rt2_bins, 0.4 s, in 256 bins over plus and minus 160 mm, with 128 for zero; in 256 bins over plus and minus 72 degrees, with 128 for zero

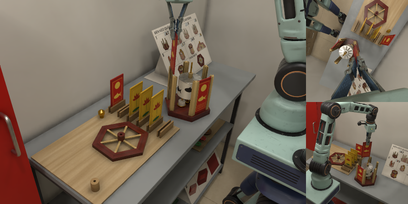R 484 -95 1159, 0 0 -100, 72 70 0, 4. Base. Camera -48 745 1501, 50 -67 -55, -79 -61 4

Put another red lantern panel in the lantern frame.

0 128 128 123 128 128 128 255 128 128 128
